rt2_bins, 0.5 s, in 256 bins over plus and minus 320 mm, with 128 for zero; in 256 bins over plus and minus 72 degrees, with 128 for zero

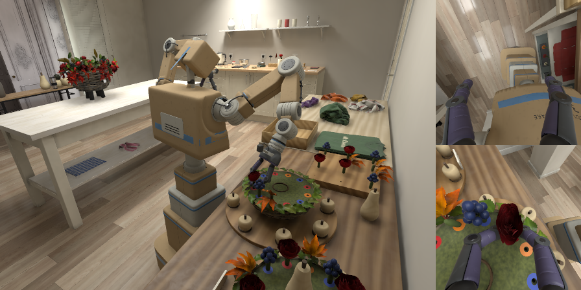R -114 -516 129, -60 14 -78, 23 97 0, 2, tips 0 -9 144, 0 9 145. L 251 132 314, 0 0 -100, 0 -100 0, 126, tips 0 75 146, 0 -74 147. Base. Camera -739 -990 648, 62 66 -42, 72 -70 -4

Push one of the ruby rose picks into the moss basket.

0 129 128 132 128 128 128 255 128 126 129 128 131 130 128 127 128 128 128 128 0 128 128 128 128 128 128 128 128 128
